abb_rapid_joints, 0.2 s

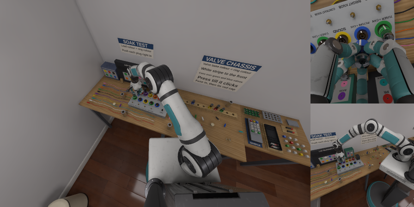R joints -30 58 68 0 54 31, 640 342 185, 0 0 -100, 100 -1 0, 21, tips 0 -19 146, 17 -6 146, 11 15 146, -11 15 146, -18 -6 146. Torso joints 818. Base. Camera 14 188 951, 55 -1 -84, -2 -100 0
MoveAbsJ [-30.5,57.6,67.9,0.0,54.4,31.1], vmax, fine, tool0;
g_MoveTo 21.3;
Set_thumb [0.0,-18.5,145.8];
Set_index [17.4,-5.9,146.5];
Set_middle [11.3,15.2,146.3];
Set_ring [-11.3,14.6,146.2];
Set_little [-17.8,-6.2,145.9];
Set_torso [818.4];
Set_base [0.0,0.0,0.0];

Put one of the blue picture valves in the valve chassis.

MoveAbsJ [-30.2,59.0,67.0,0.0,54.0,30.8], vmax, fine, tool0;
g_MoveTo 6.4;
Set_thumb [0.0,-5.7,138.5];
Set_index [-2.2,1.0,133.8];
Set_middle [0.3,-1.8,135.2];
Set_ring [1.3,-1.8,134.1];
Set_little [2.2,-1.8,133.8];
